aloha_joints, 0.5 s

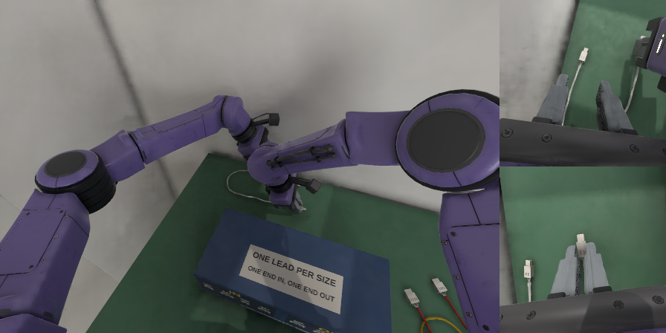R joints 125 -8 33 89 -33 -75 8, 502 -98 44, 7 -43 -90, -97 18 -16, 11. L joints 87 19 88 65 97 72 -87, 611 -24 106, 1 -59 -81, -97 19 -15, 38. Torso joints 678. Base. Camera 129 6 612, 67 5 -74, 8 -100 0
[1.525, 0.337, 1.529, 1.127, 1.686, 1.259, -1.511, 0.41, 2.180, -0.138, 0.569, 1.552, -0.584, -1.306, 0.133, 0.12, 0.678, 0.000, 0.000, 0.000]

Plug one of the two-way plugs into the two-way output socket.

[1.431, 0.112, 1.518, 0.916, 1.670, 1.164, -1.494, 0.41, 2.257, -0.096, 0.563, 1.682, -0.604, -1.265, 0.147, 0.00, 0.678, 0.000, 0.000, 0.000]
